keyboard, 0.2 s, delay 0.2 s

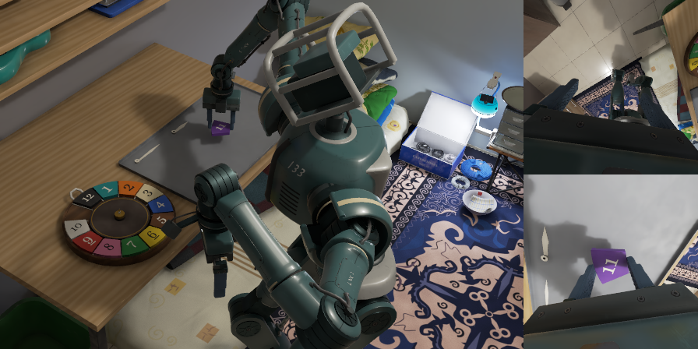R -45 1341 1775, 0 100 1, 100 0 -4, 57. L -28 1025 910, 0 100 0, -21 0 98, 110. Base. Camera 1412, 4 65 76, 100 -6 0

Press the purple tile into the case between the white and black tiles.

R> a37 f1 s37 x10
